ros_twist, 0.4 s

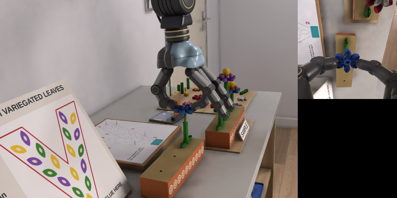R 496 576 148, -6 0 -100, -100 0 6, 37, tips 0 -32 158, 30 110 168, 0 28 160, -30 110 168. Camera 167 1375 442, 46 -84 -29, -89 -46 -7

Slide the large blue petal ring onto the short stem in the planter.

twist: {linear: {x: 0.000, y: 0.001, z: -0.015}, angular: {x: 0.00, y: 0.00, z: 0.00}}
gripper: {position: 0.022}
thumb: {thumb_x: 0.000, thumb_y: 0.000, thumb_z: 0.000}
index: {index_x: 0.000, index_y: 0.000, index_z: 0.000}
middle: {middle_x: 0.000, middle_y: 0.000, middle_z: 0.000}
ring: {ring_x: 0.000, ring_y: 0.000, ring_z: 0.000}
